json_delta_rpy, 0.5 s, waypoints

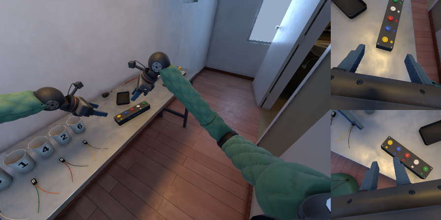R 702 11 208, 20 58 -79, 98 -17 12, 30. L 710 187 142, 41 -57 -71, -82 -57 -1, 82. Camera 145 -16 582, 74 -17 -65, -22 -97 0

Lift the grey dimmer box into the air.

{"right": {"position": {"x": 30.0, "y": 61.4, "z": -23.8}, "rotation": {"roll": -5.9, "pitch": 2.9, "yaw": -2.7}}, "left": {"position": {"x": 12.3, "y": -25.1, "z": -64.3}, "rotation": {"roll": 2.0, "pitch": 1.7, "yaw": -3.7}}}
